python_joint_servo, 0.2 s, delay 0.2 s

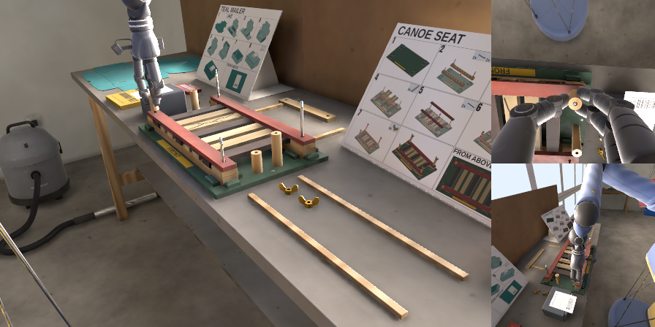R joints 116 4 -108 112 -65 18 107, 583 167 920, -1 0 -100, 0 100 0, 8, tips 0 -16 176, 15 15 178, -15 13 177. Torso joints 593. Base. Camera 256 -957 1244, 42 80 -43, 86 -50 -8
arm.servo_j([2.021, 0.066, -1.888, 1.949, -1.142, 0.319, 1.874])
arm.gripper.move(0.008)
arm.move_thumb(0.000, -0.016, 0.176)
arm.move_index(0.015, 0.015, 0.178)
arm.move_middle(-0.015, 0.013, 0.177)
torso.move(0.593)
base.move(0.000, 0.000, 0.000)

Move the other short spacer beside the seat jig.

arm.servo_j([2.088, 0.081, -1.849, 1.932, -1.170, 0.404, 1.854])
arm.gripper.move(0.000)
arm.move_thumb(0.000, -0.009, 0.173)
arm.move_index(0.015, 0.009, 0.176)
arm.move_middle(-0.015, 0.009, 0.176)
